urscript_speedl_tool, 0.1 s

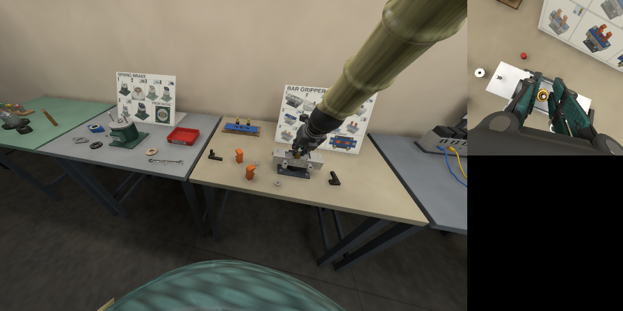R 275 418 508, 4 89 45, 100 0 -9, 23. Base. Camera 532, 0 67 74, 100 0 0

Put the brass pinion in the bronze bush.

speedl(in_tool([0.000, 0.000, 0.000, 0.00, 0.00, 0.00]), a=5)
rq_move(176)
set_base([0.000, 0.000, 0.00])
